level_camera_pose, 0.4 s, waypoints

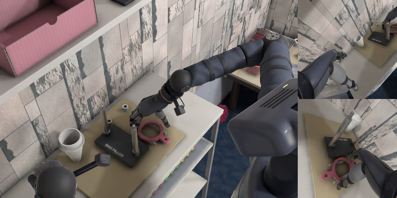R -26 979 787, 0 100 0, -100 0 -9, 96, tips 15 -12 123, 21 105 124, 4 106 126, -12 106 121, -28 104 102. L -229 761 419, 0 100 0, 54 0 -84, 96, tips 15 12 123, 21 -106 124, 4 -106 125, -13 -107 122, -28 -104 102. Camera 1032, -2 73 68, 100 3 0
R494745447500600500400500491096t500500500i500500500m500500500r500500500l500500500 L443690355500600500554500416096t500500500i500500500m500500500r500500500l500500500

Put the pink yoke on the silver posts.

R493749446500600500400500491096i499499501l500500501
